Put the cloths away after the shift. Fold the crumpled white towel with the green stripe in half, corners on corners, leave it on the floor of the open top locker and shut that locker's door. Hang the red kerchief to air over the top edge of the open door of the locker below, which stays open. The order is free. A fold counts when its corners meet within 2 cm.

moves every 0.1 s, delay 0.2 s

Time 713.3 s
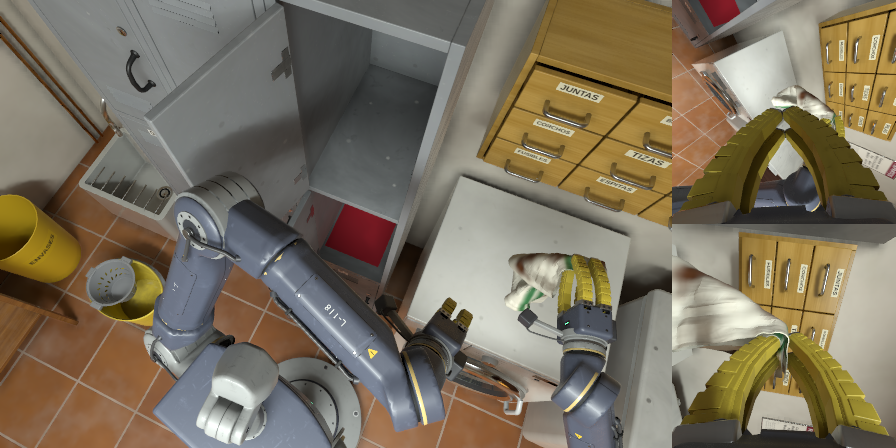C567 R614696315524511596502401510001e619754203 L546684287545570555542429557000e456639313

L468458485497491488500e476490493
L467459487497491487500e474490495
L465460490497492485500e467489494
L464462493497493484500e466491499
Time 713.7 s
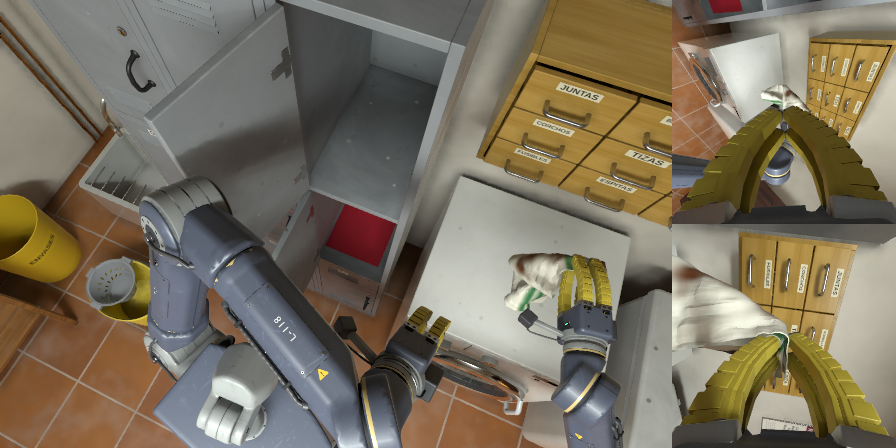C567 R614696315524511596502401510001e619754203 L533666280550565558520427565000e446635310

L462464498497494483500e461492503
R499500501 L461466503497495482500e461495509
R497500501 L459469507496496482500e461499517
R494500501499501500500 L458471510496497482500e458501520
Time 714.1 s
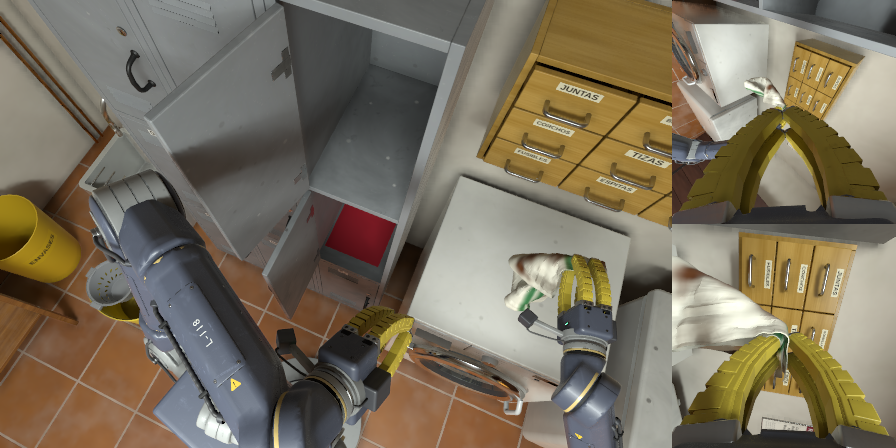C567 R613696315524511596502401510001e619754203 L517650279560554559496428569000e430632311

R490500502498501501500 L458473514496499482500e453504522
R486500503498501501500 L457474517496500482500
R482500504497501501500 L456475520495501482500
R477501505496501501500 L456477522494501482500
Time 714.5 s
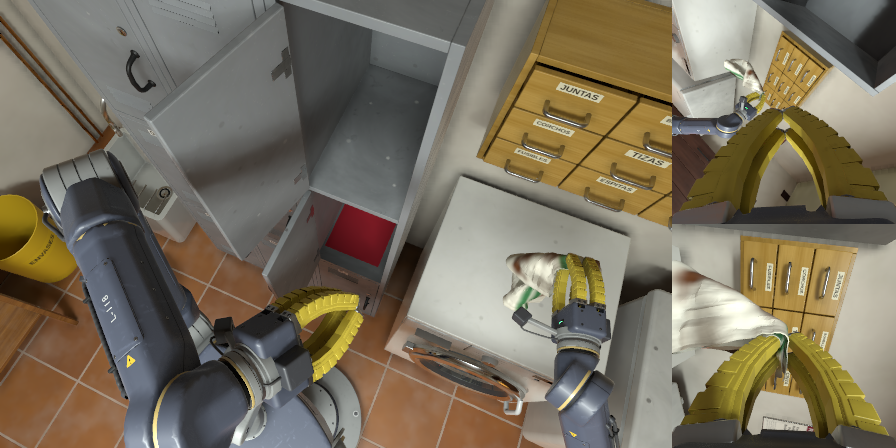C567 R610696315525513596503401512001e619752206 L499639285571540557476436574000e411633321

R473500506495501502500 L455478523494502482500
R469501507494502502500 L455479523494502483500e459523533
R465501507494502502500 L454480524494502483500e470525536
R462501507493502502500 L454481523494502483500e472527534
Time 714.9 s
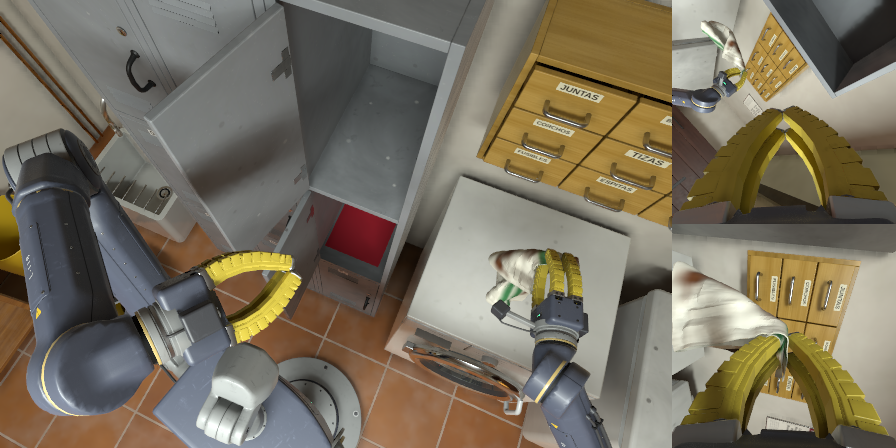C567 R599696318527520594506402519001e620745213 L480629294582525552464452580000e392641335

R462501508493502502500 L455481522494502482500
R461501509493502502500 L456482520493502483500
R461502509493502502500e494469535 L460483517494501484500
R461503509494501502500e492469535 L467485514495501487500
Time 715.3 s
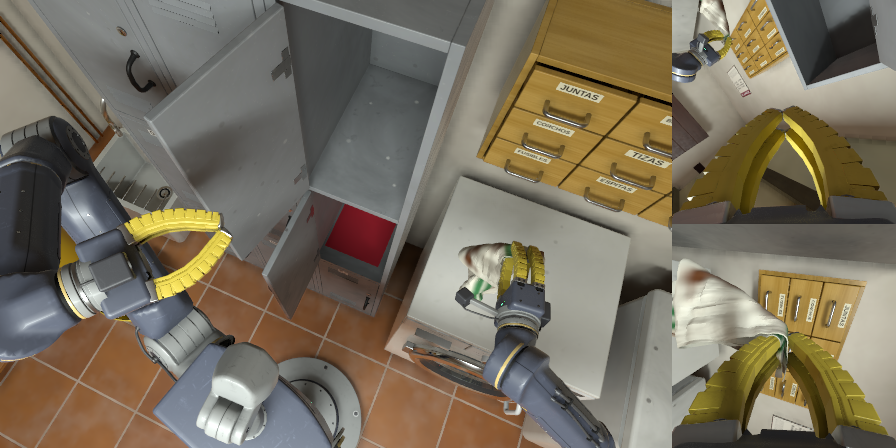C567 R582697322529529591509404528001e620732225 L461621304588508547457470585000e379653348

R461505511495501502500e490465528 L477490509496501491500
R461506512495500502500e489460522 L485493506497500494500
R461508513496500501500e487460520 L493497502
R461510514497500501500e485463522
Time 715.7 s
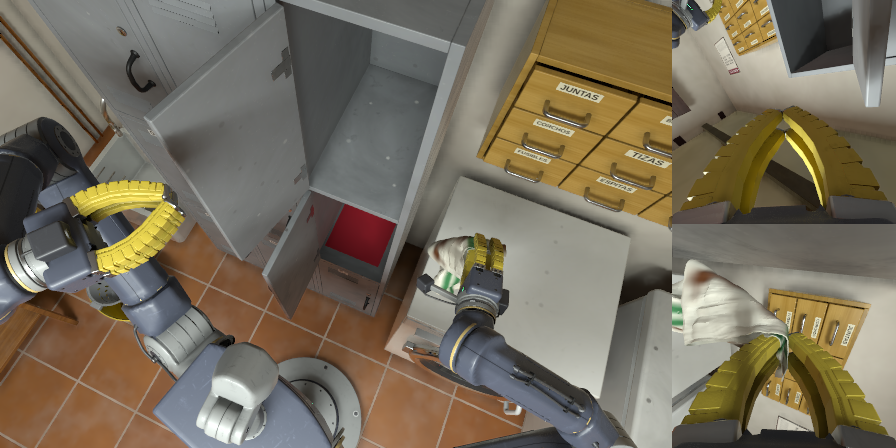C567 R566699326530537588513407535001e616717238 L450616308589498546454482587000e371660352

R461511516497499501500e483466524
R461512518497498501500e481469526
R461513518498498501500e479471526 L500500500500500499500
R461515518e477475530
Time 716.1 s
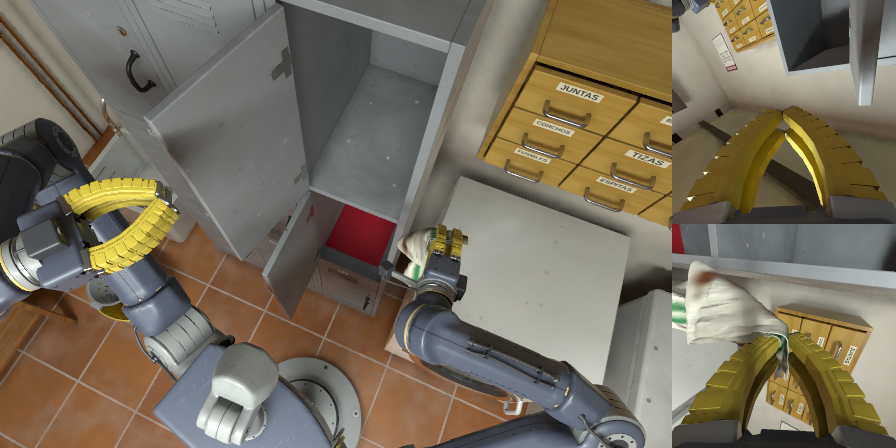C567 R550703333529541587513409538001e608701248 L449616308588497547454483587000e371660352

R461515518499498501500e475475530
R461514519498498501500e472473528
R461514518e470475529
R461514518499498500500e469478529
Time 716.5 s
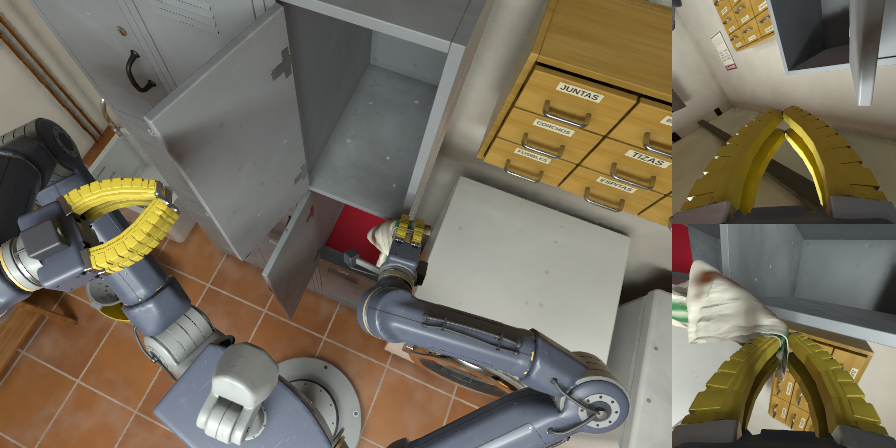C567 R533710341527543586513410540001e598690261 L449616308588496547454483587000e371660352

R463513517499498501500e469481527
R467512515498498501500e470482523
R470511513e473484519
R475509512e477490518
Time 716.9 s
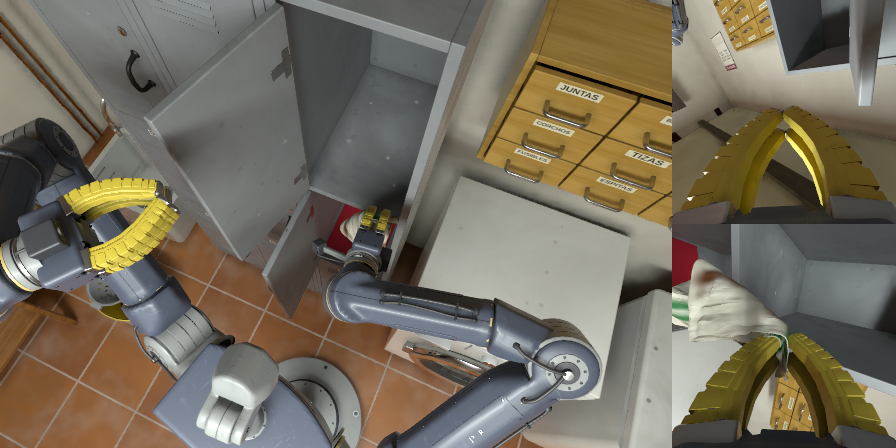C567 R518715349526544586513410542001e585681273 L449616308588496547454483587000e371660352

R480507510e482497516
R484506508499499500500e487499513
R488504505e490497508
R492503503e492495503
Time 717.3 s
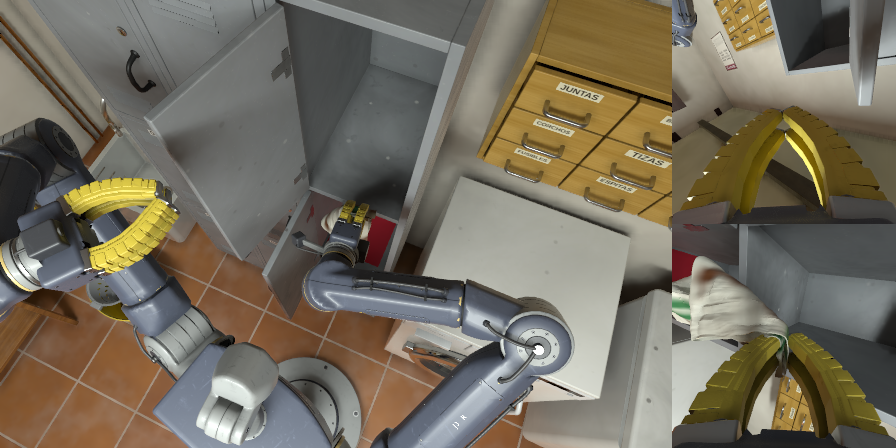C567 R509719353525545586513411543001e576678280 L449616308588496547454483587000e371660352

Re496497500
hold
R500500500500499501500
hold
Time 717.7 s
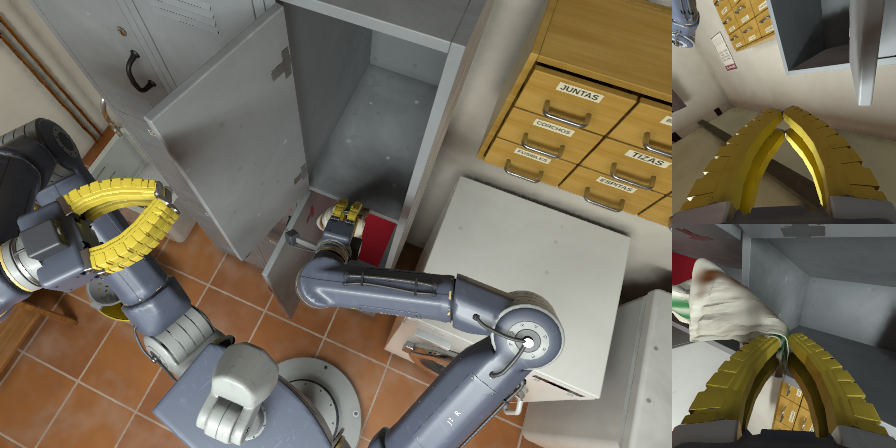C567 R507719354525546586513411544001e574676280 L449616308588496547454483587000e371660352

R500500500500500500500
hold
hold
hold
